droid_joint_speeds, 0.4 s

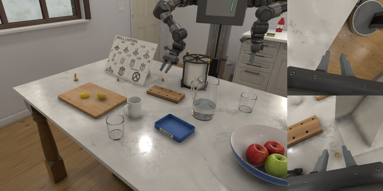R joints 83 20 -125 92 -58 -51 7, 617 -257 80, 63 -28 -73, -40 -92 1, 38. L joints 97 41 -114 118 -71 -4 -102, 448 282 179, -1 1 -100, -100 -4 1, 28. Torso joints 934. Base. Camera 1889 206 622, -79 -38 -48, -44 90 0

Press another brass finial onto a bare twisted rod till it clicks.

[-0.01, 0.00, -0.01, -0.02, 0.03, 0.00, -0.02, 0.65, 0.00, 0.00, 0.00, -0.01, 0.00, 0.00, 0.00, 0.75, 0.000, 0.000, 0.000, 0.000]
